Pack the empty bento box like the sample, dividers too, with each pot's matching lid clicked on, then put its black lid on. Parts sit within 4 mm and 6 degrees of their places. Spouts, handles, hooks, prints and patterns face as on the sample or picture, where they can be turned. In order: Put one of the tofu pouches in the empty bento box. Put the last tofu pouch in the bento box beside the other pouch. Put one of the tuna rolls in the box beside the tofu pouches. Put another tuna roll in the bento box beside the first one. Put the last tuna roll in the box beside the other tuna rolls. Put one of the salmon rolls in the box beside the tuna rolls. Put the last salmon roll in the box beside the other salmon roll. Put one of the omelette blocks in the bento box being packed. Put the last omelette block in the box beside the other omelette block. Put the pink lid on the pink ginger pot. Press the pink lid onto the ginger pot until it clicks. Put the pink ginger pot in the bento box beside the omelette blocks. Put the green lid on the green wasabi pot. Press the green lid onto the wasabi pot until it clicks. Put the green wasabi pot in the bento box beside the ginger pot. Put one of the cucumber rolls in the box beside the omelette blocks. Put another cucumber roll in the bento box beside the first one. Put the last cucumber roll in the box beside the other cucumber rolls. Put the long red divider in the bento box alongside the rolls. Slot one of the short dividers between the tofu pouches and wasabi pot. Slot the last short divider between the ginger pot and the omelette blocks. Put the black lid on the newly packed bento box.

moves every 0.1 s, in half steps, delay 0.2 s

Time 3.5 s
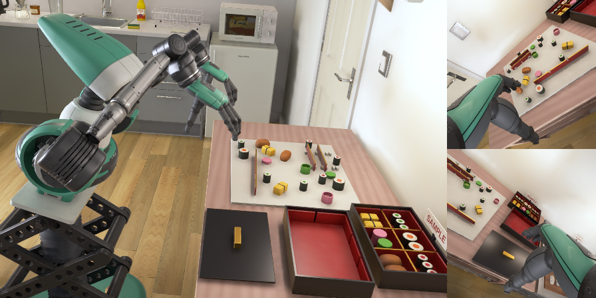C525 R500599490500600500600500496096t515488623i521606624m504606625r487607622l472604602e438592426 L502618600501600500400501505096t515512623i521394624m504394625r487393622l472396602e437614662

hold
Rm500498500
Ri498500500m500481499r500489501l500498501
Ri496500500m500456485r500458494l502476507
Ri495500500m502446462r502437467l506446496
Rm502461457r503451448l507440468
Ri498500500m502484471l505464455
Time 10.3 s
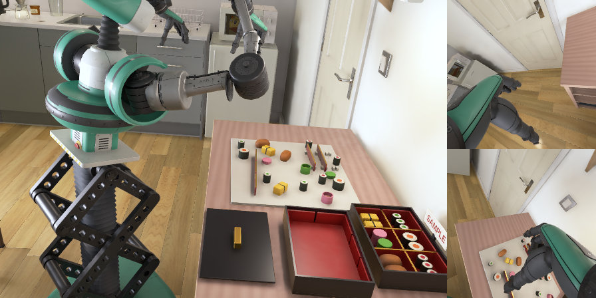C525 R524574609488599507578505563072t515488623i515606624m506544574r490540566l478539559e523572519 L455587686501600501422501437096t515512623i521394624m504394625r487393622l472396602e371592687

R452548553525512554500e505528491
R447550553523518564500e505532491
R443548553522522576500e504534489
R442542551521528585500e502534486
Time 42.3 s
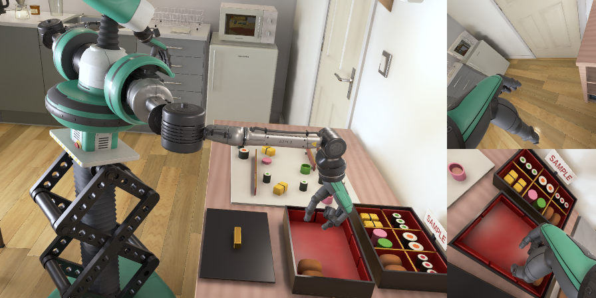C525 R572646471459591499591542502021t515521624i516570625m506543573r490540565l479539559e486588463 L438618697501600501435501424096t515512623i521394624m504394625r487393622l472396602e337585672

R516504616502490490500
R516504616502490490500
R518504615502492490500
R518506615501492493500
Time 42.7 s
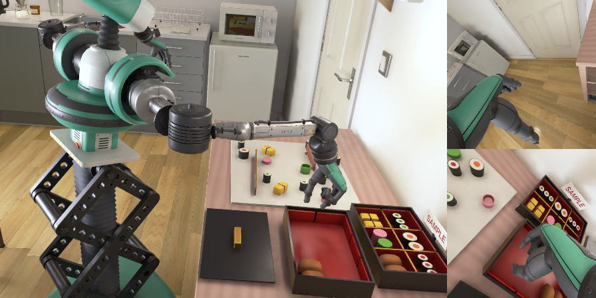C525 R575647496465594497593535509021t515521624i515572626m506543574r490540566l478539560e489588465 L438618697501600501435501424096t515512623i521394624m504394625r487393622l472396602e337585672

R518506615502492490500
R519504617502492490500
R518504615502492490500
R518504615502490490500
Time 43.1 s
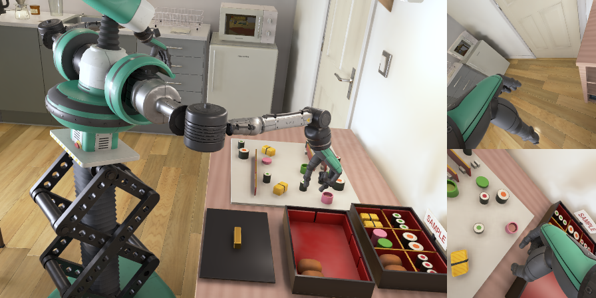C525 R579648520472596496595529514021t515521624i515572626m506543574r490540566l478539560e498590471 L438618697500600501435501424096t515512623i521394624m504394625r487393622l472396602e337585672

R517504613502490490500
R518504615502492490500
R516504616502492490500
R516504616504492489500e545504565
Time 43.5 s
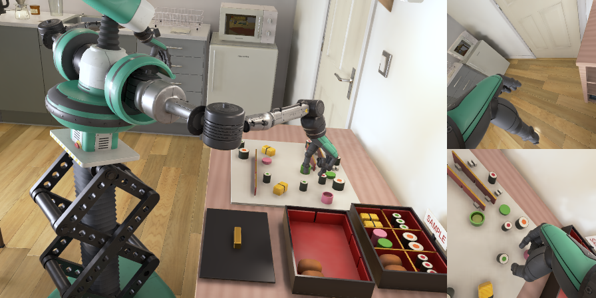C525 R583649545478597496595522521021t515521624i515572626m506543574r490540566l478539560e508592480 L438618697500600501435501424096t515512623i521394624m504394625r487393622l472396602e337585672

R517506613504490489500
R518504615502490490500
R516506616503492492500
R518504615504492489500
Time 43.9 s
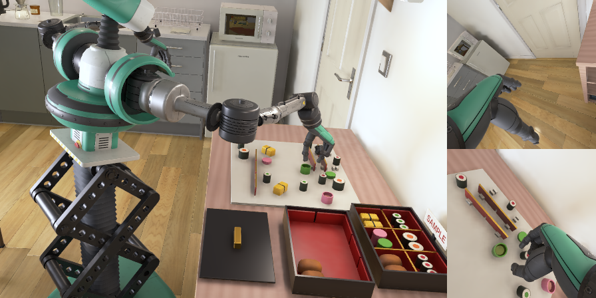C525 R587650569485599496595515528021t515521624i515572626m506543574r490540566l478539560e517593494 L438618697501600501435501424096t515512623i521394624m504394625r487393622l472396602e337585672

R517504613504492489500
R517506613504492489500
R517506613504492489500e516504596
R517506613504490489500
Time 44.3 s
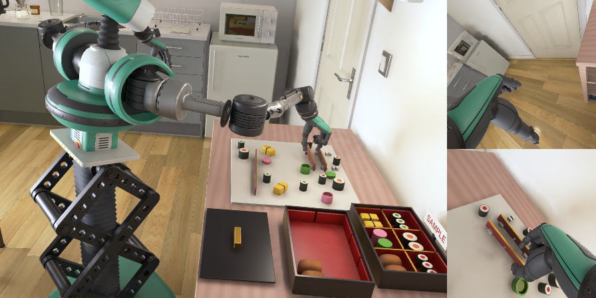C525 R590651594491600498594509534021t515521624i515572626m506543574r490540566l478539560e524596512 L438618697500600501435501424096t515512623i521394624m504394625r487393622l472396602e337585672

R517504609505490491500
R515504599503492492500
R512502574503496492500
R508502547502498495500
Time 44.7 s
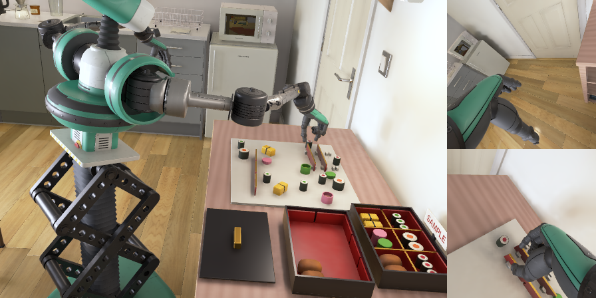C525 R594652617497600500592503540021t515521624i515572626m506543574r490540566l478539560e526598533 L438618697500600501435501424096t515512623i521394624m504394625r487393622l472396602e337585672

R505500520
hold
hold
hold
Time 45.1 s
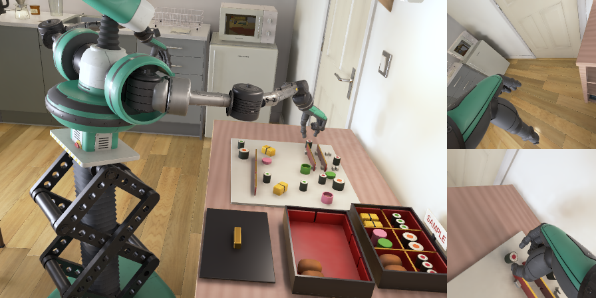C525 R595652626500600500591500541021t515521624i515572626m506543574r490540566l478539560e524599546 L438618697501600501435501424096t515512623i521394624m504394625r487393622l472396602e337585672

R502518499
R503536501
R500540500500498500500
R500532500
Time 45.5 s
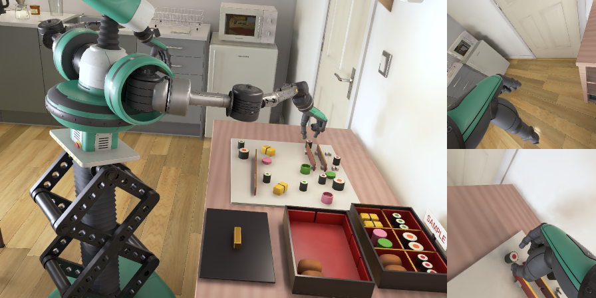C525 R596655626500600501591499541021t515521624i515572626m506543574r490540566l478539560e524599546 L438618697501600501435501424096t515512623i521394624m504394625r487393622l472396602e337585672

R500518500
hold
hold
Rt500502500i500497500
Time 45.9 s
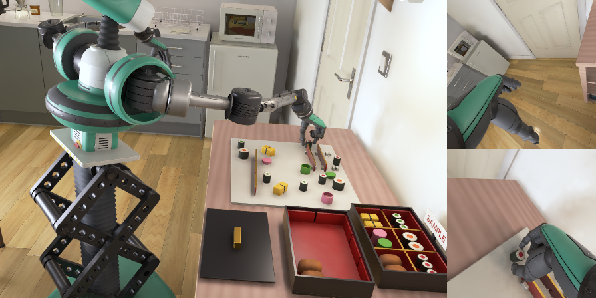C525 R596660626500600501591499542021t515521624i515572626m506543574r490540566l478539560e523602547 L438618697500600501435501424096t515512623i521394624m504394625r487393622l472396602e337585672

Rt500505500i500494500
hold
Rt500504500i500494500
Rt500504500i500494500
Rt500504500i500494500
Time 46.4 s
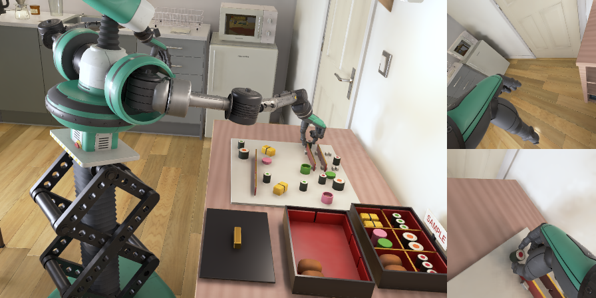C525 R596660626500600501591499542015t515525624i515567626m506543574r490540566l478539560e523602547 L438618697501600501435501424096t515512623i521394624m504394625r487393622l472396602e337585672

Rt500501500i500497499
Rt500504499i501495498m500500498r500500498l501500498
R499498498m500500497r500500497l501500497
R499482498t500507499i500495499m500500497r500500497
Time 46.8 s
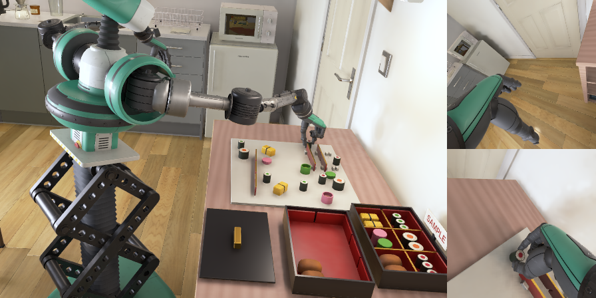C525 R596660626500600501591499542011t515527625i515563626m506543574r490540566l478539560e523602547 L438618697501600501435501424096t515512623i521394624m504394625r487393622l472396602e337585672

R500462496i500495499m500500497r500500497l500501498
R499442478502502499500e513470466
R497434451500506500500
R495450418500510500500t500505499m500500498r499501499l500500499
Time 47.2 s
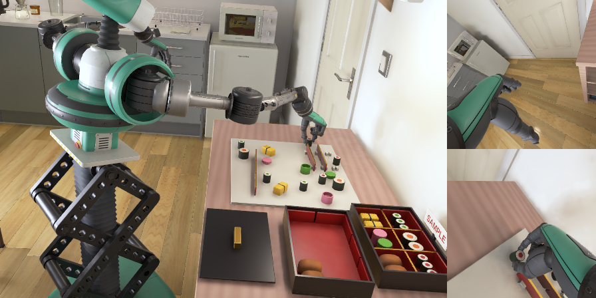C525 R596657626500600501591499542010t515528625i515562626m506544571r490540563l479539557e524601546 L438618697500600501435501424096t515512623i521394624m504394625r487393622l472396602e337585672

R493476395500510500500
R493494384500512500500
R492500383499512503500
R492500383499512503500
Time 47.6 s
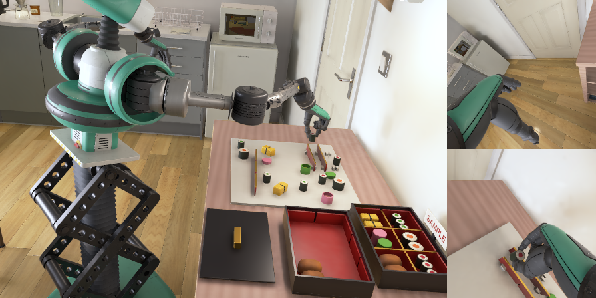C525 R595647611501600501593498537010t515529625i515562626m506544569r490541561l479540555e526596528 L438618697501600501435501424096t515512623i521394624m504394625r487393622l472396602e337585672

R492500383501512502500e475490403
R492500383500512500500e472488410
R492498383498512501500e465490415
R492502383499512503500e461494421
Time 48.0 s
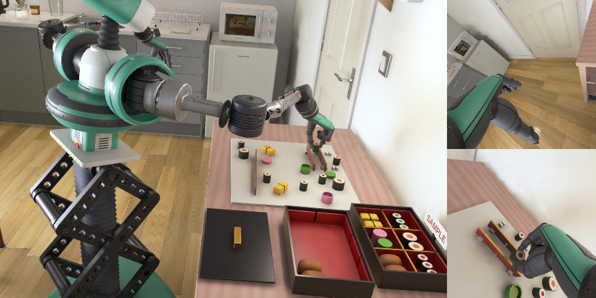C525 R593647587501600501596499529009t515529625i515562626m506544568r490541561l478540555e523595507 L438618697501600501435501424096t515512623i521394624m504394625r487393622l472396602e337585672

R495498383501512502500
R492500383500512500500
R491498385498512501500
R491498385498512501500
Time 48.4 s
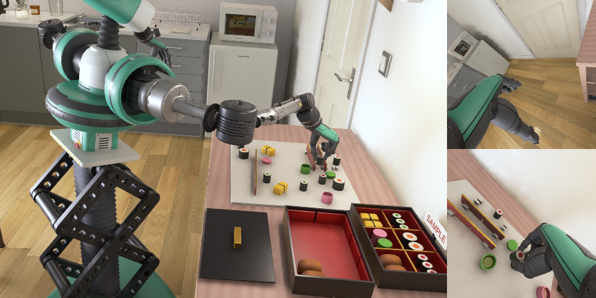C525 R592648562501600501598499520009t515529625i515562626m506544568r490541561l478540555e515593489 L438618697501600501435501424096t515512623i521394624m504394625r487393622l472396602e337585672

R493500384501512502500
R495498383500512500500
R493498384498512501500
R493498384498512501500
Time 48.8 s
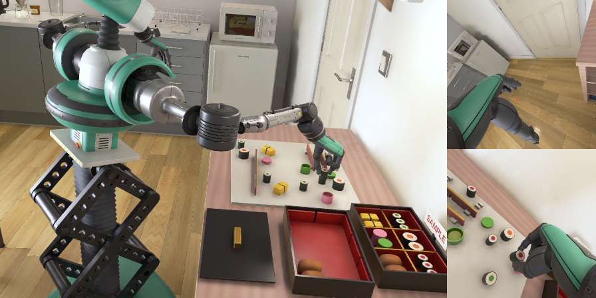C525 R591647537501600501599499511009t515529625i515562626m506544568r490541561l478540555e504591476 L438618697501600501435501424096t515512623i521394624m504394625r487393622l472396602e337585672

R493500384501514502500
R493498384500512500500e453498471
R493498384500512500500
R493498384500512500500
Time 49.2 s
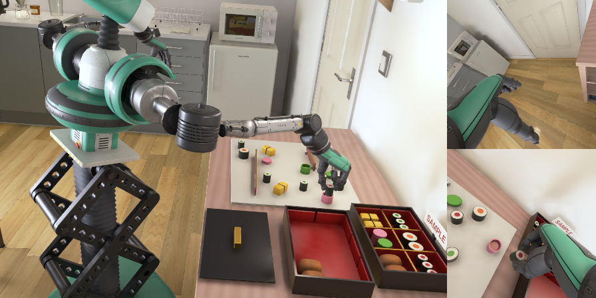C525 R589647513500600501600500502009t515529625i515562626m506544568r490541561l478540555e493588467 L438618697501600501435501424096t515512623i521394624m504394625r487393622l472396602e337585672

R491500385498512501500
R493500384498512501500
R493498384500514500500
R493498384500512500500e478504490
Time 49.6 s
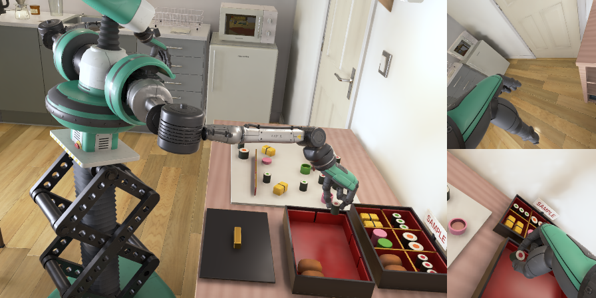C525 R588647489501600501600499493009t515529625i515562626m506544568r490541561l478540555e484588462 L438618697501600501435501424096t515512623i521394624m504394625r487393622l472396602e337585672

R493498384500512500500e479508492
R493500384500512500500
R492500387500512500500
R494498392499512498500
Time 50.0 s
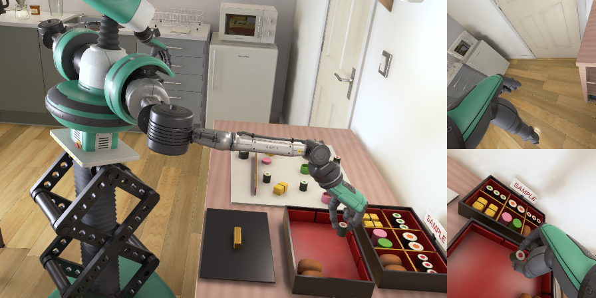C525 R587647464501600501599500484009t515529625i515562626m506544568r490541561l478540555e479588460 L438618697501600501435501424096t515512623i521394624m504394625r487393622l472396602e337585672

R494498401497512499500
R494500426498508501500
R495500452500504500500
R498498477
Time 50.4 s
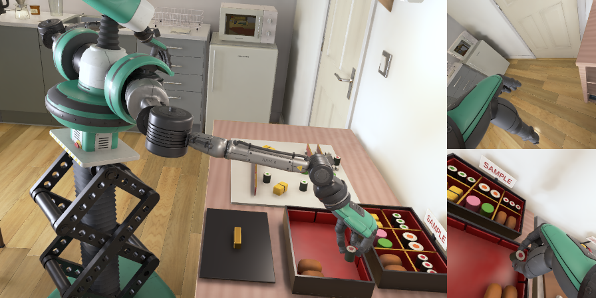C525 R586647441501600501597499476009t515529625i515562626m506544568r490541561l478540555e479589460 L438618697501600501435501424096t515512623i521394624m504394625r487393622l472396602e337585672

hold
R501498502498502501500
hold
R501500502500500500500
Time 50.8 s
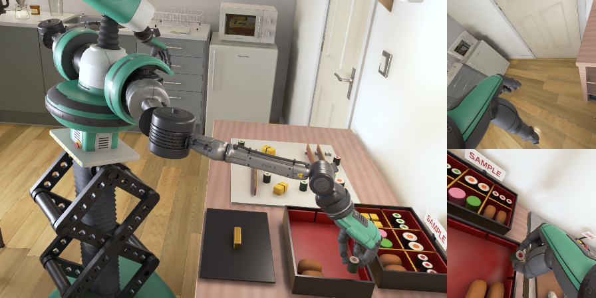C525 R585647435501600501597499474009t515529625i515562626m506544568r490541561l478540555e480590461 L438618697501600501435501424096t515512623i521394624m504394625r487393622l472396602e337585672

hold
hold
R500518500503500501500
R501538497503500503500
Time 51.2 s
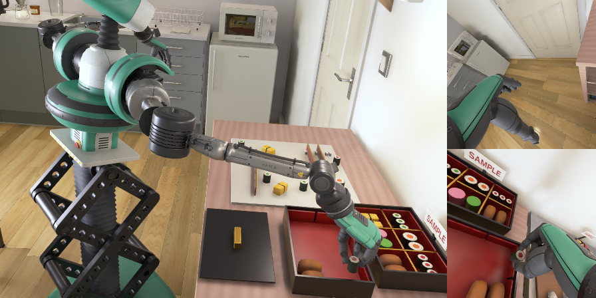C525 R585647435501600501596500473009t515529625i515562626m506544568r490541561l478540555e480590461 L438618697501600501435501424096t515512623i521394624m504394625r487393622l472396602e337585672

R502554499
R500560500
R500548500
R499530498
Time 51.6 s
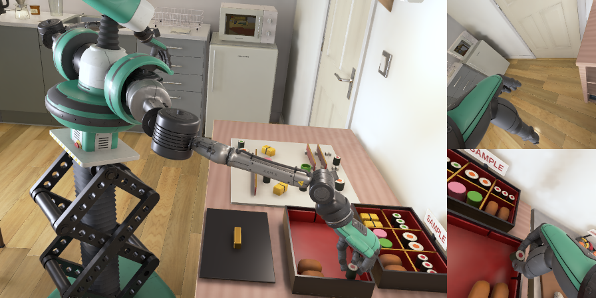C525 R585654435499600502596501473009t515529625i515562626m506544568r490541561l478540555e482591462 L438618697501600501435501424096t515512623i521394624m504394625r487393622l472396602e337585672

hold
hold
R498500501
hold
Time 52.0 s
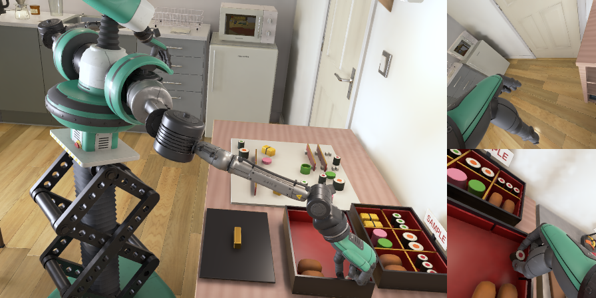C525 R585661435500600502596501473009t515529625i515562626m506544568r490541561l478540555e484592462 L438618697501600501435501424096t515512623i521394624m504394625r487393622l472396602e337585672

Rt501504499i501497499
Rt500501500i500499500
Rt500499500i500501500
Rt500498500
Rt500498500i500502500
Rt500498500i500503500
Rt500496500i499506500m500500501r500500501l500500501
Rt500498500m500500502r500500502l500500502
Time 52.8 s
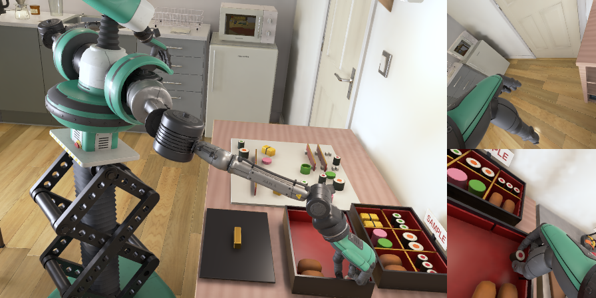C525 R585661435500600502596501473012t515526625i515564626m506544568r490541561l478540555e483592462 L438618697501600501435501424096t515512623i521394624m504394625r487393622l472396602e337585672

Rm500499503
Rm500499503r500500502l500500502
R500498500m500500502r500500502
R500484500m500500502r500500502
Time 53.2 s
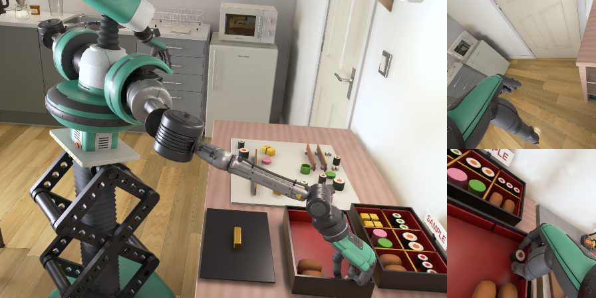C525 R585661435500600502596501473017t515524625i515569626m506543571r490541563l478540557e483592462 L438618697501600501435501424096t515512623i521394624m504394625r487393622l472396602e337585672

R500462500r500500502l501500501
R500432500i500499500m500501502
R501406502e489490494
R502392510l500499501e489490496
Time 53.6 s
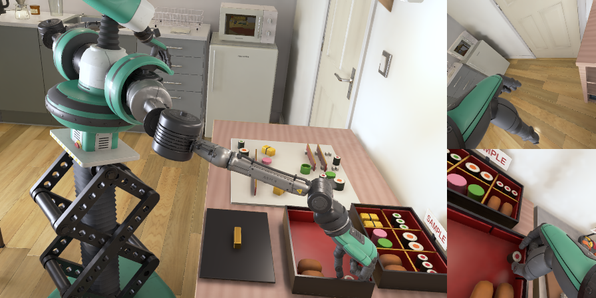C525 R585656435499600502596501473017t515524625i515570626m506543573r490541565l478540559e483591462 L438618697500600501435501424096t515512623i521394624m504394625r487393622l472396602e337585672

R505396524502498499500
R511430557500494500500
R518470591500490500500
R522498611500490500500
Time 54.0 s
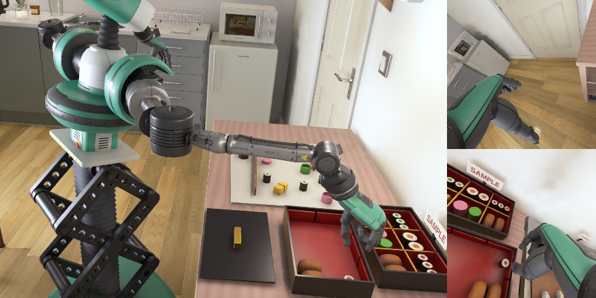C525 R586635438500600502597501474018t515524625i515569626m507544574r490540566l478539560e480589461 L438618697501600501435501424096t515512623i521394624m504394625r487393622l472396602e337585672

R525510616500490500500
R525514616500488500500
R522514615500488500500
R521514613500490500500
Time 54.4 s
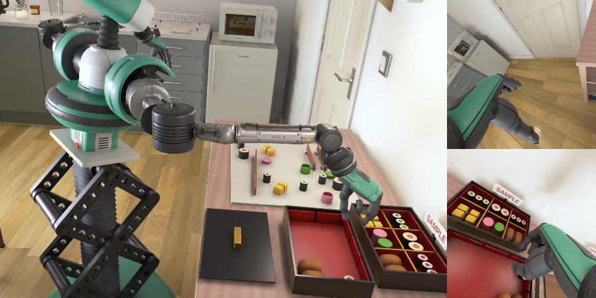C525 R590635461500600502598501482018t515524625i515569626m507544574r490540566l478539560e481587461 L438618697500600501435501424096t515512623i521394624m504394625r487393622l472396602e337585672

R521514613500490500500
R521512613502488499500
R521512613502488499500
R524514614500488500500
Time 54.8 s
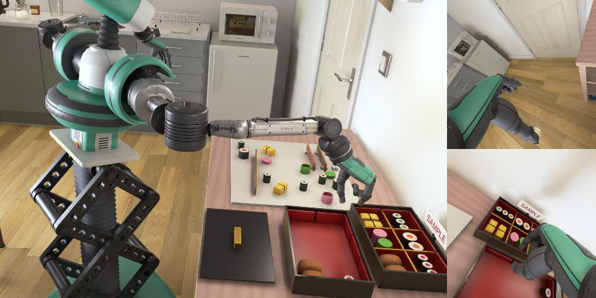C525 R595637485500600501599500490018t515524625i515569626m507544574r490540566l478539560e487587464 L438618697501600501435501424096t515512623i521394624m504394625r487393622l472396602e337585672

R524514614500490500500
R523512613500490500500
R521512613500490500500
R521514613500488500500
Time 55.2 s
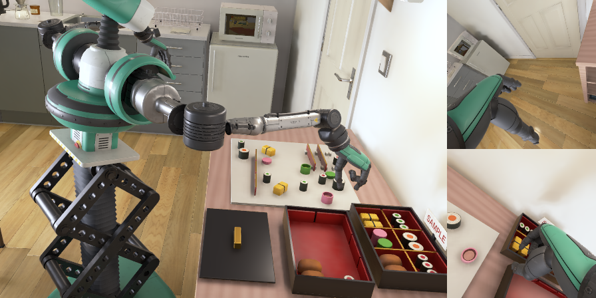C525 R599640509500600502600500497018t515524625i515569626m507544574r490540566l478539560e497589470 L438618697501600501435501424096t515512623i521394624m504394625r487393622l472396602e337585672

R521514613499488498500
R523512613499490498500
R521512613500490500500
R521512613502490499500e547506569
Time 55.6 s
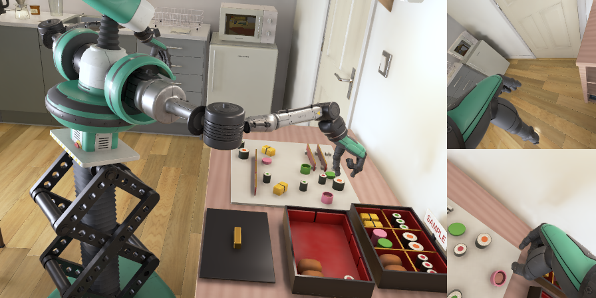C525 R604643533500600501600500506018t515524625i515569626m507544574r490540566l478539560e508592481 L438618697501600501435501424096t515512623i521394624m504394625r487393622l472396602e337585672

R523514613501488497500e546506576
R523510613499488498500
R521514613499490498500
R521512613501490497500
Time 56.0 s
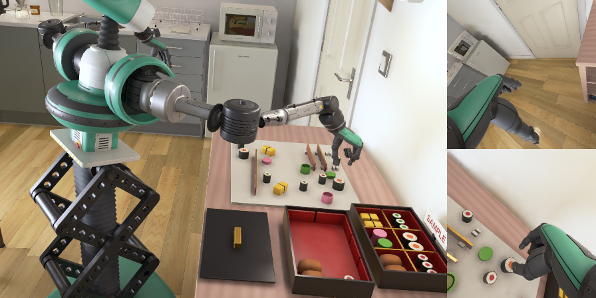C525 R609645557500600501599500514018t515524625i515569626m507544574r490540566l478539560e518594495 L438618697500600501435501424096t515512623i521394624m504394625r487393622l472396602e337585672

R521514613501490497500
R521514607500490500500
R520516596500490500500
R514520568
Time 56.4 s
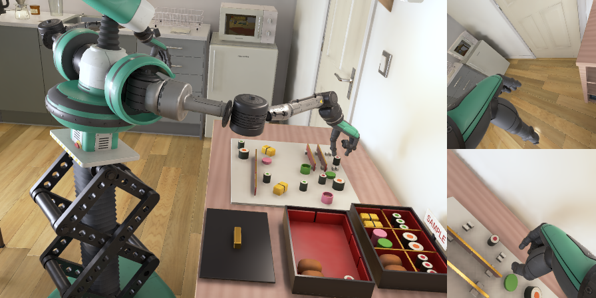C525 R613648581500600501598500521018t515524625i515569626m507544574r490540566l478539560e525597515 L438618697500600501435501424096t515512623i521394624m504394625r487393622l472396602e337585672

R507522539501496497500
R503514512
R503504501
hold
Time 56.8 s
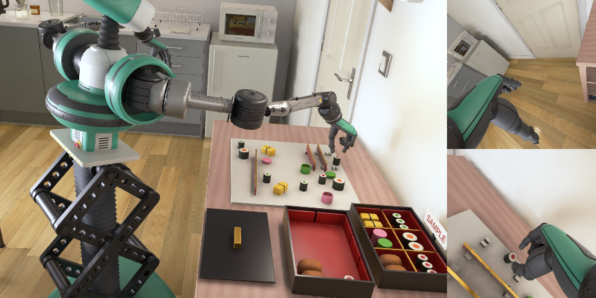C525 R616652594500600501597499526018t515524625i515569626m507544574r490540566l478539560e526599533 L438618697500600501435501424096t515512623i521394624m504394625r487393622l472396602e337585672

hold
R500518500t500499500i500501500
R500534500t500498500i500503500
R500540500
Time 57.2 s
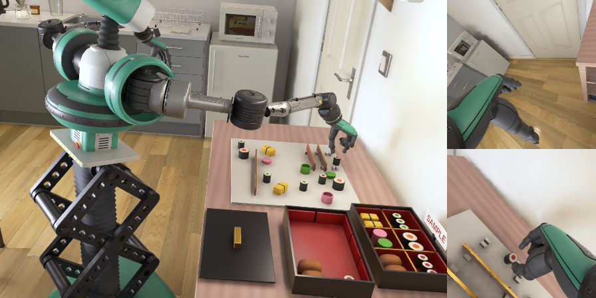C525 R616653594501600501597499526018t515524625i515569626m507544574r490540566l478539560e526600533 L438618697501600501435501424096t515512623i521394624m504394625r487393622l472396602e337585672

R500530500
R499518498
hold
hold
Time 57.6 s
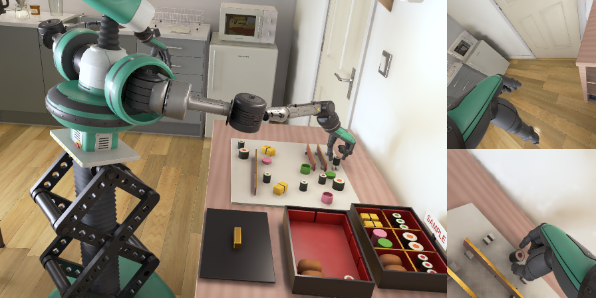C525 R616660594501600501597499526021t515522625i515572626m507544574r490540566l478539560e525603535 L438618697500600501435501424096t515512623i521394624m504394625r487393622l472396602e337585672

R500500500
hold
Rt500505500i500496500
Rt500507500i500493500
Rt500507500i500493500
Rt500506500i500493500
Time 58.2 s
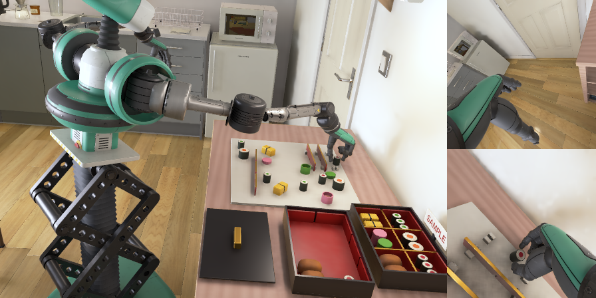C525 R616661594501600501597499526017t515525625i515570626m507544574r490540566l478539560e525603535 L438618697501600501435501424096t515512623i521394624m504394625r487393622l472396602e337585672

Rt500503500
Rt501504498i501494498m500500499r500500499l501500499
R500496500t501505498m500500497r500500497l501501498
R500478500t500508498i501492498l501500497e503484497
R500456500i501493499m500500497r500500497l500500497
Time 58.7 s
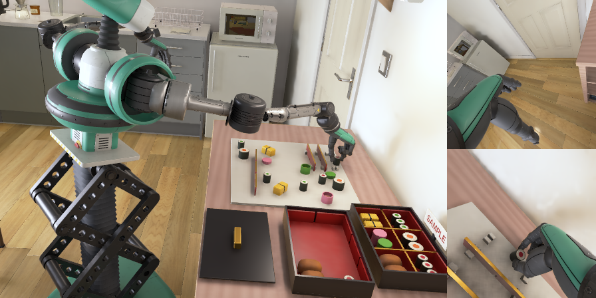C525 R616660594501600501597499526011t515529625i515564626m507544574r490540566l478539560e525603535 L438618697501600501435501424096t515512623i521394624m504394625r487393622l472396602e337585672

R499448498t500507499m500500497l500500498
R499454498
R500472500r500501499l500501499
R501488502
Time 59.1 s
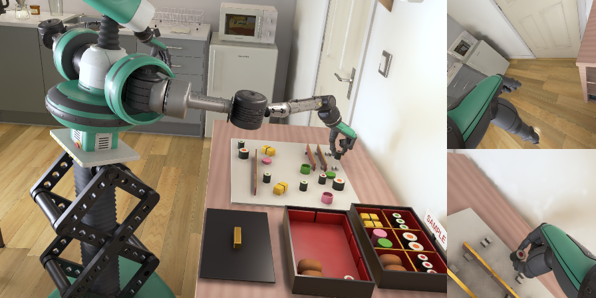C525 R616653594501600501597499526009t515530625i515563626m507544570r490540562l479539556e526599533 L438618697501600501435501424096t515512623i521394624m504394625r487393622l472396602e337585672

hold
hold
B501501496
B502503484
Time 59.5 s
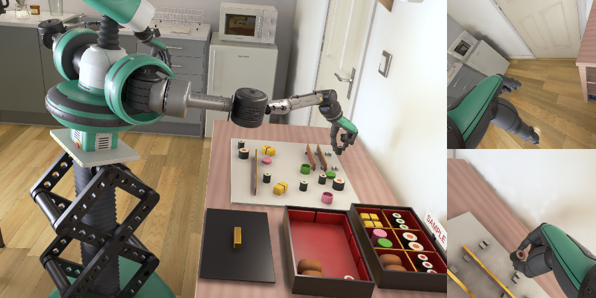C525 R616650594501600501597499526009t515530625i515563626m507544569r490541561l478540555e526598533 L438618697501600501435501424096t515512623i521394624m504394625r487393622l472396602e337585672

B504507467
B506511450
B508513439
B509514433
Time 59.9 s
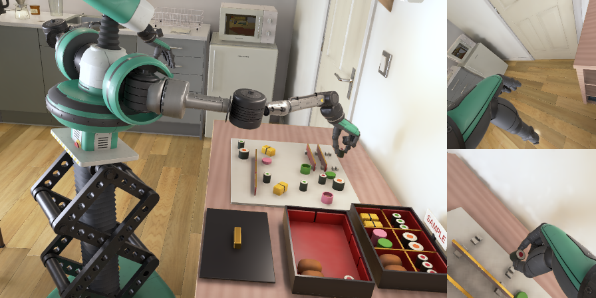C525 R617650586501600501598499521009t515530625i515563626m507544569r490541561l478540555e524598529 L444618696501600501431501427096t515512623i521394624m504394625r487393622l472396602e342585676

B510514433
B509513437
B507511447
B505508462
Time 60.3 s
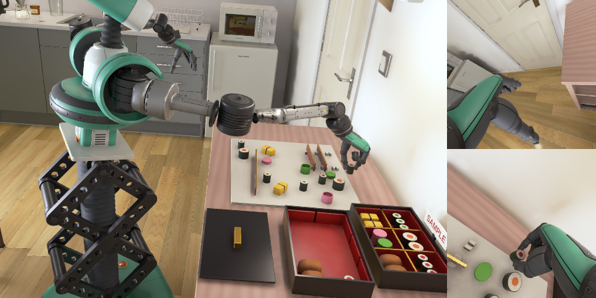C525 R616650554501600501600499503009t515530625i515563626m507544569r490541561l478540555e515598515 L467618695501600501419501442096t515512623i521394624m504394625r487393622l472396602e363585694

B502504480
hold
hold
R499498498498502501500t502506499m500500499r500500499
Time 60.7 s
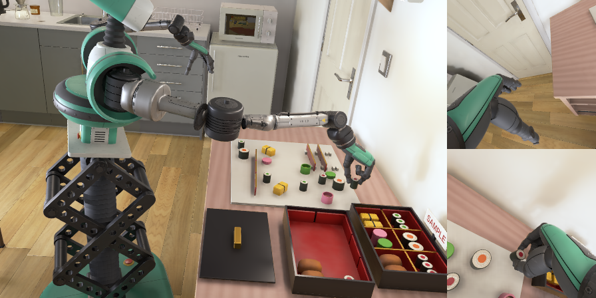C525 R614650534501600501600499491009t515530625i515563626m507544569r490541561l478540555e508598507 L482618691501600501413501451096t515512623i521394624m504394625r487393622l472396602e379585702

hold
R501500502500500500500
hold
hold
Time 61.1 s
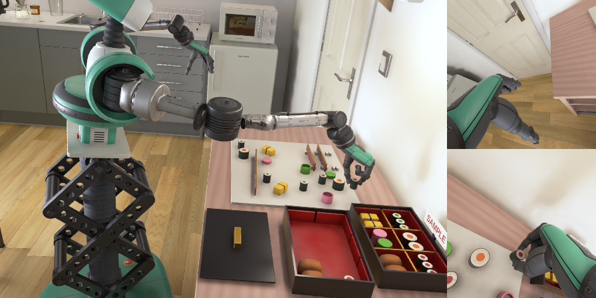C525 R613650533501600500600499490009t516530625i515563626m507544568r490541561l478540555e508598508 L482618691501600501413501451096t515512623i521394624m504394625r487393622l472396602e378585702

R499496498
R500484500
R500466500
R500438500
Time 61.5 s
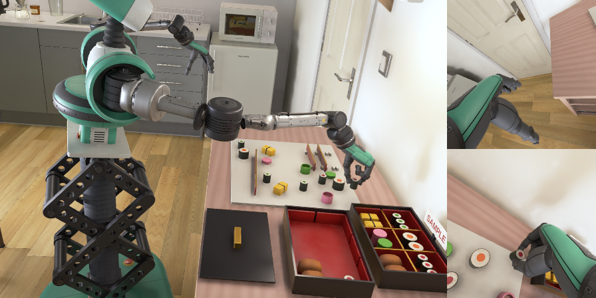C525 R613650533501600500600499490009t516530625i515563626m507544568r490541561l478540555e508598508 L482618691501600501413501451096t515512623i521394624m504394625r487393622l472396602e378585702

R497416495
R490414474500504500500
R482428447500510500500
R476462419500514500500
